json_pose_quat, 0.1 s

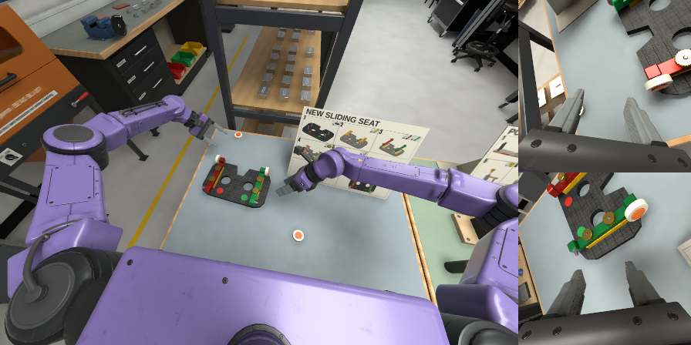R 424 -36 101, -6 60 -80, 85 -39 -35, 60. L 624 270 101, 10 -66 -74, -68 50 -54, 60. Base. Head 9 58. Camera 118 11 676, 52 8 -85, 16 -99 0
{"right": {"position": [0.424, -0.036, 0.101], "rotation": [0.288, -0.823, -0.473, -0.128], "gripper": 0.060}, "left": {"position": [0.624, 0.270, 0.101], "rotation": [0.086, 0.360, -0.862, 0.347], "gripper": 0.060}, "base": [0.000, 0.000, 0.000], "head": [0.157, 1.014]}

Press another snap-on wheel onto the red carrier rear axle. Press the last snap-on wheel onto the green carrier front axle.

{"right": {"position": [0.362, -0.067, 0.098], "rotation": [0.196, -0.918, -0.336, 0.071]}, "left": {"position": [0.674, 0.249, 0.100], "rotation": [-0.099, 0.159, -0.946, 0.264]}}
